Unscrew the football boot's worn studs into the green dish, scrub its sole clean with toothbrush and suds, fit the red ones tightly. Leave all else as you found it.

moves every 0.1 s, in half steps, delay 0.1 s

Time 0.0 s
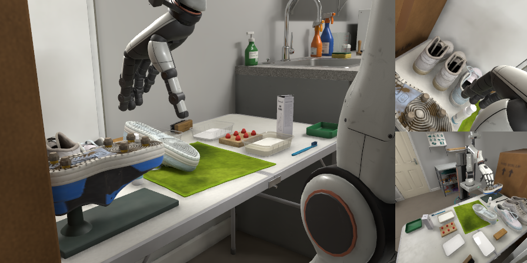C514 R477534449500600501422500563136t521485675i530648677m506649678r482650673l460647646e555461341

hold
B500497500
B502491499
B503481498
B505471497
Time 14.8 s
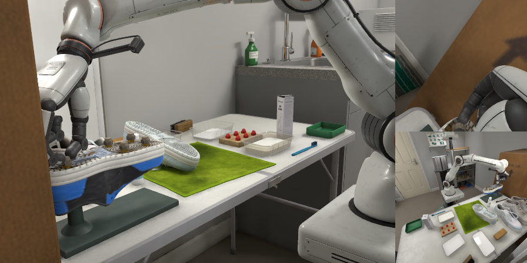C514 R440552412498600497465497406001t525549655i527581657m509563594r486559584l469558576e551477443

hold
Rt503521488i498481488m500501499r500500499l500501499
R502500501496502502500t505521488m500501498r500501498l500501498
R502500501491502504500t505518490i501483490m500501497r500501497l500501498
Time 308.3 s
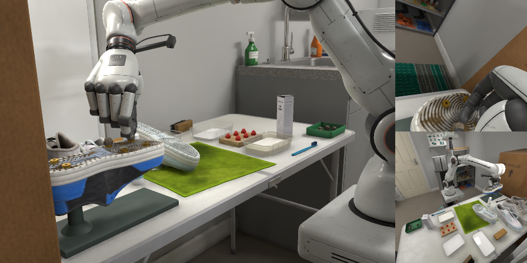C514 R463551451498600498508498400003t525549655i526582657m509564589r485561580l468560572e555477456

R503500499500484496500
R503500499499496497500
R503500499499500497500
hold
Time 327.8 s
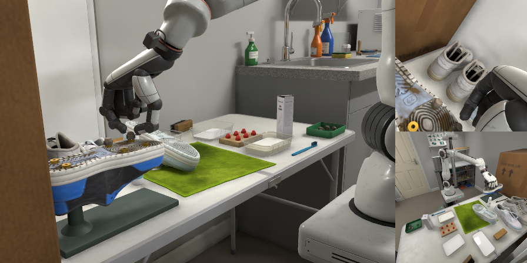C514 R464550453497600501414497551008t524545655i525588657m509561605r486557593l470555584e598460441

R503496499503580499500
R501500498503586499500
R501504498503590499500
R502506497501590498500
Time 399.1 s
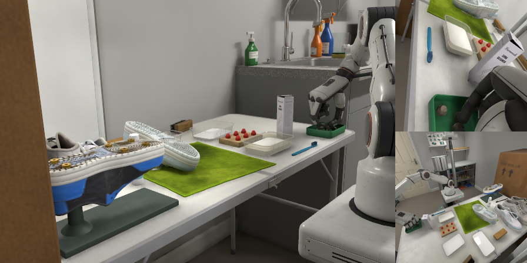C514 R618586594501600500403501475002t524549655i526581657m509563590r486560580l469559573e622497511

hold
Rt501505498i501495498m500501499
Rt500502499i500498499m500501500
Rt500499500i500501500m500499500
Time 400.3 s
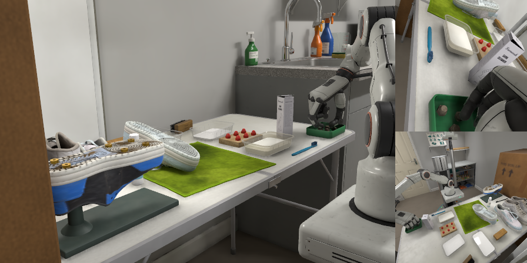C514 R618585594501600500403501475009t524545655i525589657m509562600r486559588l469556580e622497511

Ri500499499m500500503l501500503
Rm500500503r500500503
Rr500500503
hold
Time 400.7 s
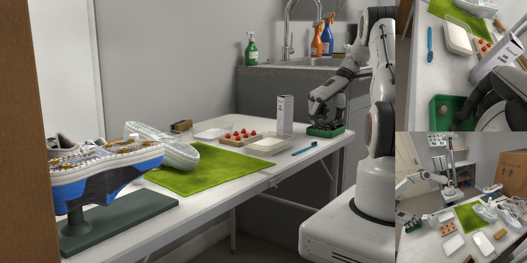C514 R618585594501600500403501475008t524545655i525588656m509561605r486558592l470556584e622497511

Rr500499502l500500501
hold
hold
hold
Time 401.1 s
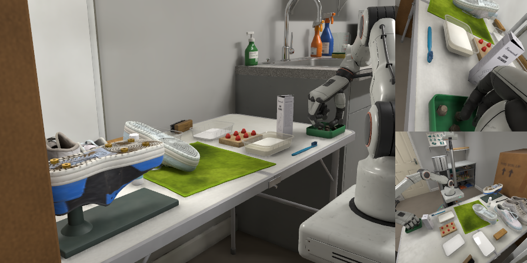C514 R618585594501600500403501475008t524545655i525588656m509561605r486557593l469556585e622497511

hold
hold
hold
hold
R500468500
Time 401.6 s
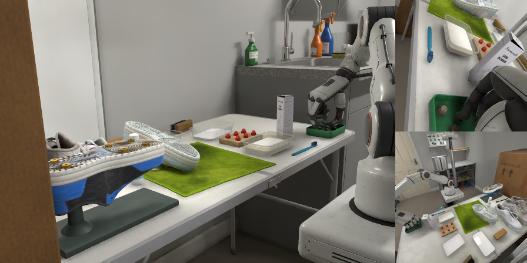C514 R618585594501600500403501475008t524545655i525588656m509561605r486557594l469556585e622497511

R500436500
R499406497
R499394497
R498394499
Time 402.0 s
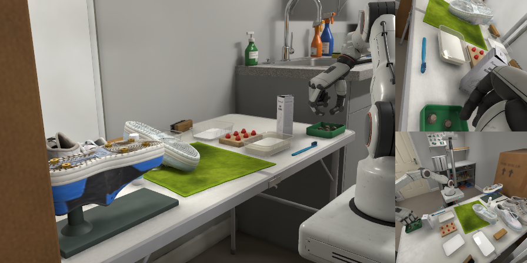C514 R618571594501600501403501475008t524545655i525588656m509561605r486557594l469556585e622494509

R498408499
R499446497
hold
hold
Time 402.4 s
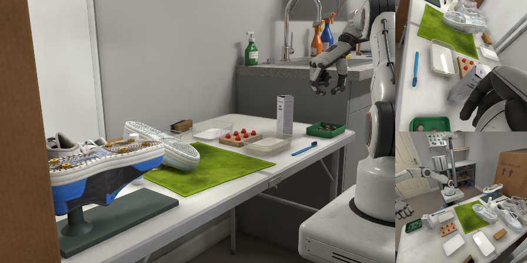C514 R618555594501600501403501475008t524545655i525588656m509561605r486557594l469556585e622492507

hold
hold
hold
B498504500
B491514501
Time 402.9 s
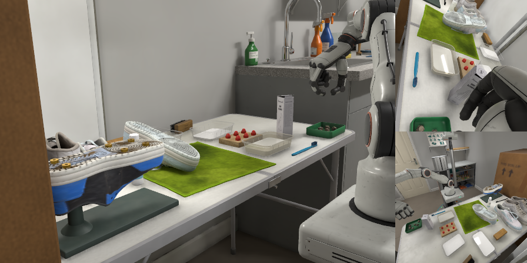C514 R618555594501600500403501475008t524545655i525588656m509561605r486557594l469556585e622493507

B483528501
B478537501
B477539502
B480532502
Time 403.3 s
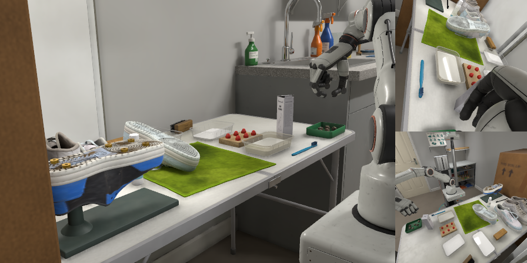C514 R615555582501600500403501475008t524545655i525588656m509561605r486557594l469556585e619493496

B488519501
hold
hold
hold
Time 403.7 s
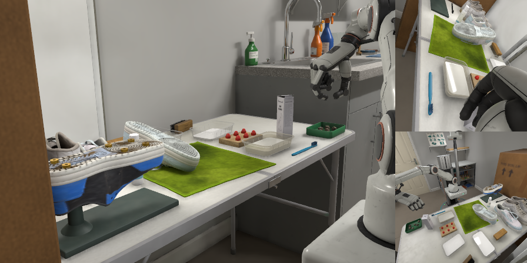C514 R613555571501600501403501474008t524545655i525588656m509561605r486557594l469556585e617493485

hold
hold
R488510485498520499500
R477522476496540500500
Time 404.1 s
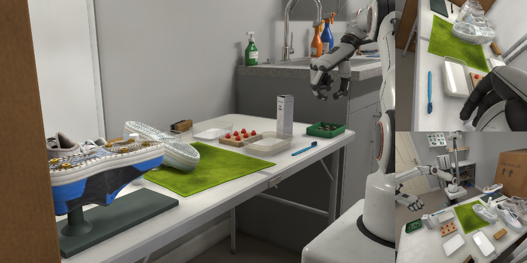C514 R612556572501600500403501476008t524545655i525588656m509561605r486557594l469556585e616490484

R469526467496552500500
R466530463497558501500
R463534461496566502500
R461538457496572502500
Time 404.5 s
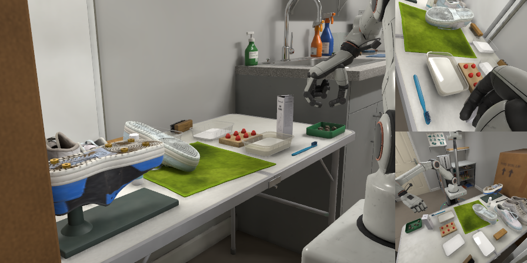C514 R605563565500600495401501516008t524545655i525588656m509561605r486557594l469556585e612476468

R458542453496576502500
R454546448497582505500
R456544449497580505500
R460540454497572505500
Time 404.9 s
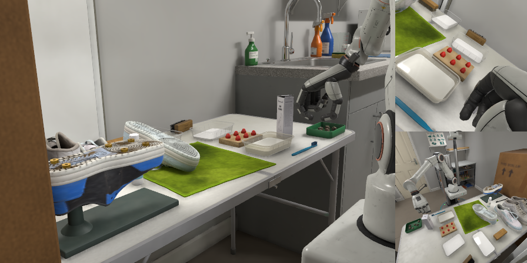C514 R597572557494599491422501562008t524545655i525588656m509561605r486557594l469556585e608467453

R472528466500552504500
R487514480502526501500
hold
R498498499
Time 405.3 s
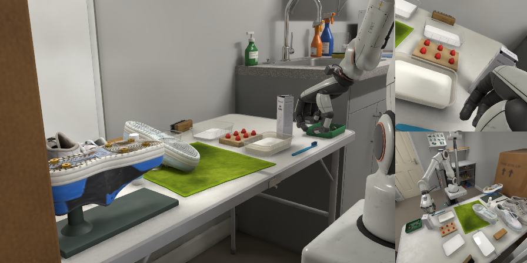C514 R591578550488599494452500588008t524545655i525588656m509561605r486557594l469556585e603463440

hold
R498510499
R498532499
R498548499
